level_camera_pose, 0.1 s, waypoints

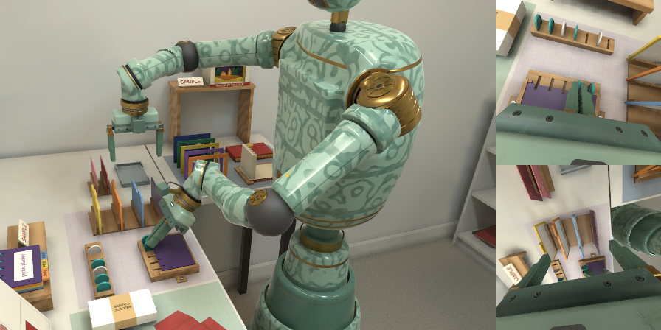R -254 553 1139, 0 100 0, 92 0 40, 110. L -183 703 963, -59 77 -25, -40 0 92, 3. Base. Camera 1546, 3 44 90, 100 -8 0
R436638535500600500592500540110 L454676491441577475460500592003 B500500500

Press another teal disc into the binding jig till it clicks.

R436638535499600499592501540110 L454676491441577474460500592000
